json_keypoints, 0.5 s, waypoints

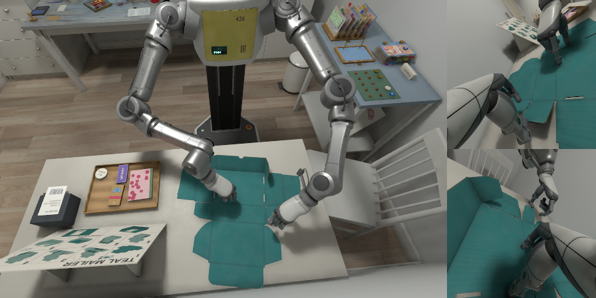R 674 -66 18, 3 2 -100, 58 82 4, 58, tips 10 -4 134, 16 93 139, 7 48 68, -11 46 60. L 799 125 45, 14 -11 -98, -42 89 -16, 24, tips 15 -22 122, 17 -77 124, 7 -47 80, -11 -43 71. Base. Camera 963 -89 873, -51 3 -86, 8 100 -1
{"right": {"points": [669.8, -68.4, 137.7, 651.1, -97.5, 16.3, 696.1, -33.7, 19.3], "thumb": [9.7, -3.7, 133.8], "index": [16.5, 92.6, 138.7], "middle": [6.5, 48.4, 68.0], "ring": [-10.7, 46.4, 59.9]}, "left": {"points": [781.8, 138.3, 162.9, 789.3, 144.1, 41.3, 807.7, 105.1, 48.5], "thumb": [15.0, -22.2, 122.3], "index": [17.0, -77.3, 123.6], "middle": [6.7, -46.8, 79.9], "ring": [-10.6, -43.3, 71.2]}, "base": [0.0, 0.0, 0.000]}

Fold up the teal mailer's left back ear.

{"right": {"points": [672.6, -67.1, 114.9, 655.0, -93.5, -5.0, 691.3, -42.0, -5.1], "thumb": [12.2, 42.6, 130.8], "index": [18.8, 62.2, 136.4], "middle": [6.5, 48.5, 67.9], "ring": [-10.7, 45.5, 60.6]}, "left": {"points": [783.0, 132.8, 166.3, 793.3, 130.7, 46.0, 804.7, 106.6, 50.4], "thumb": [16.0, -27.8, 121.3], "index": [17.0, -77.4, 123.7], "middle": [6.8, -46.8, 79.8], "ring": [-10.6, -43.4, 71.8]}}
